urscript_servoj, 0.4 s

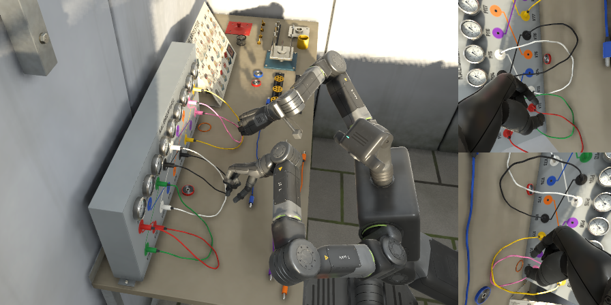R joints 152 45 -103 115 80 -83 11, 535 -208 150, 36 -60 -71, 75 64 -16, 8, tips 15 30 125, 15 64 126, 6 44 74, -10 40 66, -22 39 60. L joints 136 30 -84 110 71 -94 22, 541 102 150, 39 54 -75, -75 65 7, 9, tips 16 -30 124, 16 -64 126, 6 -44 74, -10 -40 66, -21 -39 59. Torso joints 111. Base. Camera 417 936 1182, 11 -70 -71, -99 -16 0
servoj([2.6535, 0.7790, -1.7997, 2.0154, 1.3983, -1.4399, 0.1908]) # right
rq_move(232) # right
set_thumb([0.015, 0.030, 0.125]) # right
set_index([0.015, 0.064, 0.126]) # right
set_middle([0.006, 0.044, 0.074]) # right
set_ring([-0.010, 0.040, 0.066]) # right
set_little([-0.022, 0.039, 0.060]) # right
servoj([2.3713, 0.5170, -1.4660, 1.9267, 1.2388, -1.6399, 0.3820]) # left
rq_move(232) # left
set_thumb([0.016, -0.030, 0.124]) # left
set_index([0.016, -0.064, 0.126]) # left
set_middle([0.006, -0.044, 0.074]) # left
set_ring([-0.010, -0.040, 0.066]) # left
set_little([-0.021, -0.039, 0.059]) # left
set_torso([0.111])
set_base([0.000, 0.000, 0.0000])

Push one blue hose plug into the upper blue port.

servoj([2.6565, 0.8111, -1.8175, 2.0529, 1.3593, -1.4663, 0.2347]) # right
rq_move(234) # right
set_little([-0.021, 0.039, 0.060]) # right
servoj([2.3727, 0.4773, -1.4830, 1.9355, 1.2145, -1.6756, 0.4568]) # left
set_index([0.016, -0.063, 0.126]) # left
set_middle([0.006, -0.043, 0.074]) # left
